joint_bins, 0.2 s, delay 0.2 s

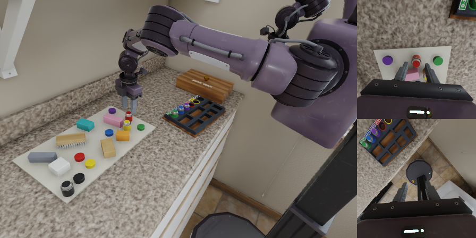R joints 151 31 -110 143 -54 41 -131, 268 -79 291, 0 0 -100, -39 -92 0, 48. L joints 97 30 -126 59 -65 21 42, 611 301 75, 0 0 -100, -98 -18 0, 45. Torso joints 866. Base. Camera -37 670 577, 56 -59 -59, -65 -75 13

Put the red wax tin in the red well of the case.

128 128 128 128 128 128 128 111 121 125 128 122 133 127 127 103 128 128 128 128
